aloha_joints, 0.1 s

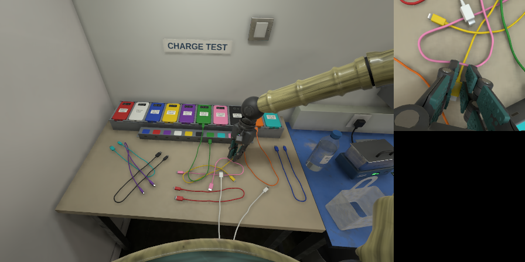R joints 123 50 29 116 -64 -48 97, 606 -280 835, -15 22 -97, 84 54 -1, 14. Torso joints 643. Base. Camera 131 -17 1494, 70 -14 -70, -19 -98 0
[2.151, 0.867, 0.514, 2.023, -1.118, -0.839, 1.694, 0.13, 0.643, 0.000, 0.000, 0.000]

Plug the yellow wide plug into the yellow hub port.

[2.256, 0.867, 0.435, 2.088, -1.252, -0.843, 1.872, 0.00, 0.645, 0.000, 0.000, 0.000]
